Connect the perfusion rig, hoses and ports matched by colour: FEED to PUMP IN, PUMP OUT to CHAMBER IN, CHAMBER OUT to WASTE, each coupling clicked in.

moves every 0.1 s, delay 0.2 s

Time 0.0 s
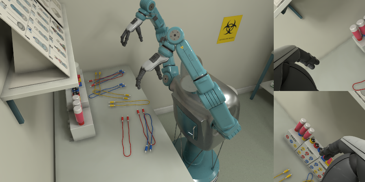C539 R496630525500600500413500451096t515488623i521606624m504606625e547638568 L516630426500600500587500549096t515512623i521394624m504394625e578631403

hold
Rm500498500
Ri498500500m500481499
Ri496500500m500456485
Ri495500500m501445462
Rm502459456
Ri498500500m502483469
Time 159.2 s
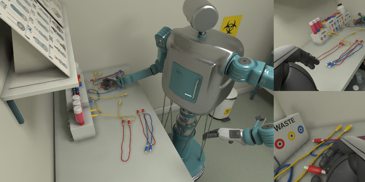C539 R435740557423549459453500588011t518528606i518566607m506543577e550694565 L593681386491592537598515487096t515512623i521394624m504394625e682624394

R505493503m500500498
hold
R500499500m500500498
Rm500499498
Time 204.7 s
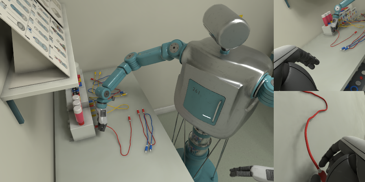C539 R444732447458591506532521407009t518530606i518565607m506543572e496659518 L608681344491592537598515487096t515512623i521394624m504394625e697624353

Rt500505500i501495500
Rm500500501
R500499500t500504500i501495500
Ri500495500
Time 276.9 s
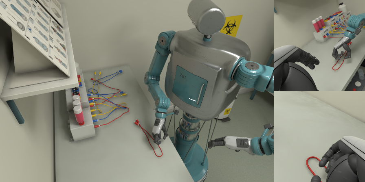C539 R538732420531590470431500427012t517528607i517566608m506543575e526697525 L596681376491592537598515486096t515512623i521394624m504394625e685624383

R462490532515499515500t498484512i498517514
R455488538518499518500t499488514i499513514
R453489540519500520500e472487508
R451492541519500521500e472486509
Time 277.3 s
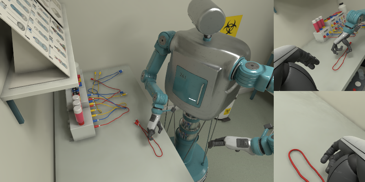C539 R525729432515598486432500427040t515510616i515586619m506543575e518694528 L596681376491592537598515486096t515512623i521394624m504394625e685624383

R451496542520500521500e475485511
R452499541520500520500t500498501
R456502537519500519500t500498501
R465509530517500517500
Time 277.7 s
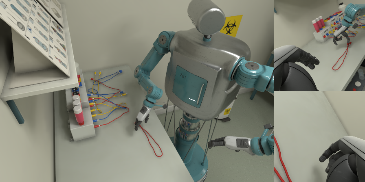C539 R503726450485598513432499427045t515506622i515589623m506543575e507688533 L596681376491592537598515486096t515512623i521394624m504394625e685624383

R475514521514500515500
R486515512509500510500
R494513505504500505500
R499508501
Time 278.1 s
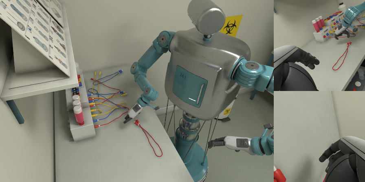C539 R489730462463587534432500427047t515504623i515589623m506543575e505686535 L596681376491592537598515486096t515512623i521394624m504394625e685624383

hold
hold
R500500500501500500500
hold
hold
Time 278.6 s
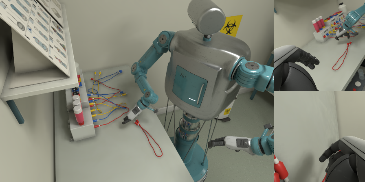C539 R488732462461585535432499427047t515504623i515589623m506543575e506687534 L596681376491592537598515486096t515512623i521394624m504394625e685624383

R503506497500502500500
R505512495500505500500
R507515493
R507514493
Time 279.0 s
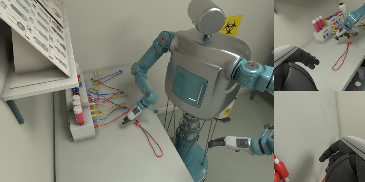C539 R489734462462585537431500428047t515504623i515589623m506543575e507688532 L596681376491592537598515486096t515512623i521394624m504394625e685624383

R506511494
R504507496
R502504498
Re498499499
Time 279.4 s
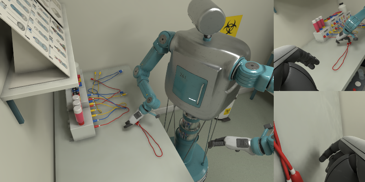C539 R491739459462585538429500430047t515504623i515589623m506543575e510690529 L596681376491592537598515486096t515512623i521394624m504394625e685624383

hold
hold
hold
R498501498499498500500t500500499i500498498
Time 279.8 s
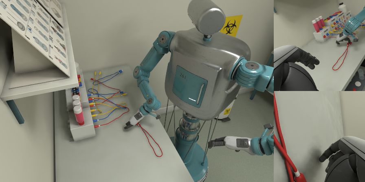C539 R492740459463585538429500430047t515504623i515589623m506543575e510690529 L596681376491592537598515486096t515512623i521394624m504394625e685624383

R496504496500495500500t500505494i500492489
R495505496500493500500t501511486i501488485
R495506496500492500500t502511485i501490488
R495505495500492500500t502511489i502491494
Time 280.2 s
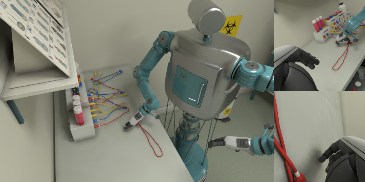C539 R491740458461585537431500427044t514505622i515585620m506543575e509689529 L596681376491592537598515486096t515512623i521394624m504394625e685624383

R495505495500492500500t501507497i500503500
R495504495499493500500t500503499i500499499m501500498
R495504495500493500500t500503498i500496498m501500497
R495503494500492500500m500500497
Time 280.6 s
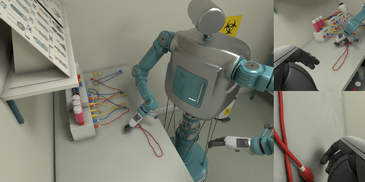C539 R488743456457585531441500419025t517520607i516576609m506543575e506688531 L596681376491592537598515486096t515512623i521394624m504394625e685624383

R496501494500493500500t500502499m500500497
R498500496500496500500m500500497
Ri500500501m500500497
Rt500501500i500499501m500500497
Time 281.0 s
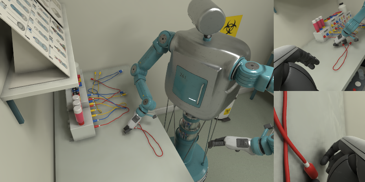C539 R486743453454584527449500414019t516522606i517570606m506543571e505686531 L596681376491592537598515486096t515512623i521394624m504394625e685624383

Rt501502500i500498501
Rt501503500i500497500m500501498
Rt501500501i500501501m500500506
Rm500500506
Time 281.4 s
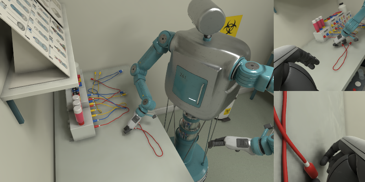C539 R486743453454585527450500414017t517524606i517569607m506544567e505686531 L596681376491592537598515486096t515512623i521394624m504394625e685624383

R501498500500498500500t499494501i499509501m500500506
R501493499500495500500t497487504i497516504
R502485496500492500500t498484510i498519511
R503477493500488500500t499486515i499511514
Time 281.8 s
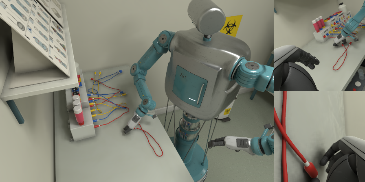C539 R487743453454585526450500413020t517523607i517571608m506544573e505686532 L596681376491592537598515486096t515512623i521394624m504394625e685624383

R505476491500487500500t500492511i500503510e485488503
R505481492500489500500i500500505
R504489494500493500500
Rt500500501
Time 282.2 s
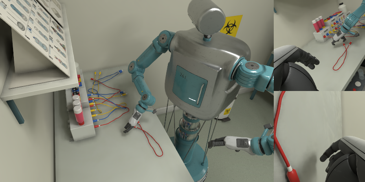C539 R488734450450585518466500406046t515505622i515588623m506544574e499682534 L596681376491592537598515486096t515512623i521394624m504394625e685624383

hold
Rt500499500
hold
R500500501500502500500
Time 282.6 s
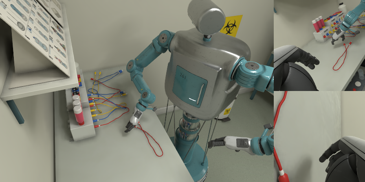C539 R489732449449585516470500405047t515505623i514589624m506544574e498681534 L596681376491592537598515486096t515512623i521394624m504394625e685624383

R501501507500513500500
R503503512500522500500
R506507508500518500500
R507511501
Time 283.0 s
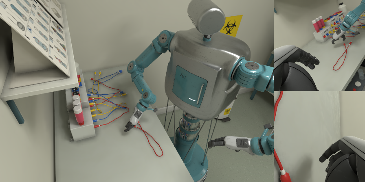C539 R489732451451585522459500409047t515504623i514589624m506544574e500683533 L596681376491592537598515486096t515512623i521394624m504394625e685624383

R508513496
R509513494
R507511495
R505507497
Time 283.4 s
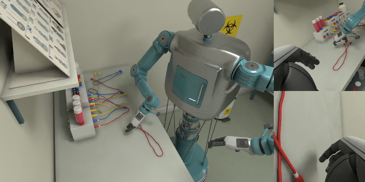C539 R493738451454585527449500414047t515504623i514589624m506544574e506688529 L596681376491592537598515486096t515512623i521394624m504394625e685624383

R502504499
R501501500
hold
hold
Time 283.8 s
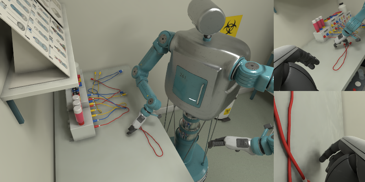C539 R494740450454585527449500414047t515504623i514589624m506544574e507688528 L596681376491592537598515486096t515512623i521394624m504394625e685624383

hold
R499502501500499500500t500503496i500494492
R498504501500497500500t501509489i502489484
R497506502500497500500t501511485i502490486
R497506502500497500500t501511488i501491492
R498505501500497500500t501510494i500495498
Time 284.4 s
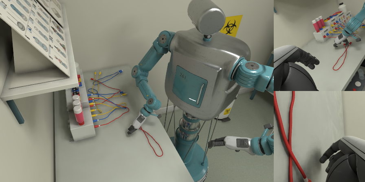C539 R494741450453585526451500413035t516511616i516579612m506544574e506688529 L596681376491592537598515486096t515512623i521394624m504394625e685624383

R498504501500496500500t500506498
R498504501500496500500t500504499i500497500
R498504501500497500500
R499503501500497500500
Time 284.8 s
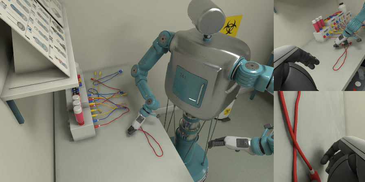C539 R493742451452585524455500411022t517521607i516573608m506544574e506687530 L596681376491592537598515486096t515512623i521394624m504394625e685624383

R500502501500497500500i500499500
Rt500498500i500498500m500500499
Rt500501499i501495499m500500497
hold
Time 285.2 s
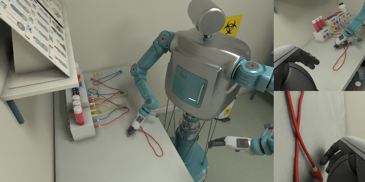C539 R492743451451584521459499409019t516523606i517571608m506544574e505687532 L596681376491592537598515486096t515512623i521394624m504394625e685624383

Rt500502499m500500497
Rt500500501i499503501m500500503
Ri499504501
Rt501502501i500499502
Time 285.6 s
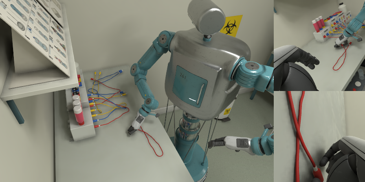C539 R492743451451585521460499409016t516524605i517567607m506544571e505687532 L596681376491592537598515486096t515512623i521394624m504394625e685624383

R502501502500499500500t501504500i500496501
R505501503500498500500t501505500
R507502504501498499500t501504500i501495500
R507502504501498499500i501495500
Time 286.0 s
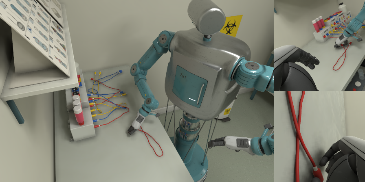C539 R493743451451585520461499408014t517526606i517566608m506544574e505686533 L596681376491592537598515486096t515512623i521394624m504394625e685624383

Rt500502500
Rt500502500i500496500
Rt500503500i500496501
Rt500503500i500496501
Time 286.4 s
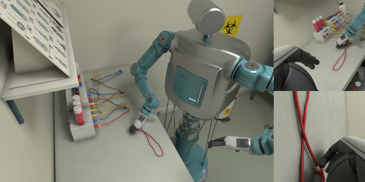C539 R495743452451585520463500407007t517530606i518562607m506544574e505686534 L596681376491592537598515486096t515512623i521394624m504394625e685624383

Rt501503500i501496501
Rt501500499i500499499
Rt501504497i501495497m500500498
R500501501t501509495i501492495m500500497e497498499
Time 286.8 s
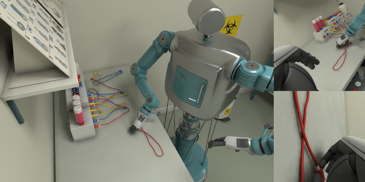C539 R495743452451585519463499407003t517533607i518559608m506544574e505686534 L596681376491592537598515486096t515512623i521394624m504394625e685624383

R500495501t501510496i502491496m500500497
R500489501t501510496i502490496m500500497
R500483500t500506498i501493497m500500497
R500481500t500503499i500496498m500500497
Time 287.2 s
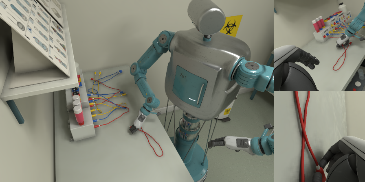C539 R495742453451585520462500407002t518534605i519558607m506544571e504685534 L596681376491592537598515486096t515512623i521394624m504394625e685624383

R500487500m500500497
Rm500500497
Ri501495498m500500497
R500500499
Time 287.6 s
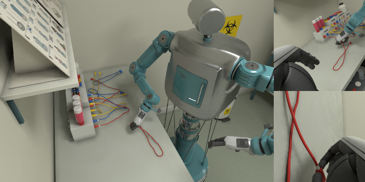C539 R495736453451585520463500407002t517534606i518558607m507544568e503685534 L596681376491592537598515486096t515512623i521394624m504394625e685624383

Rm500500497
R500498499500497499500
R500496500501492498500
R499492500504483495500
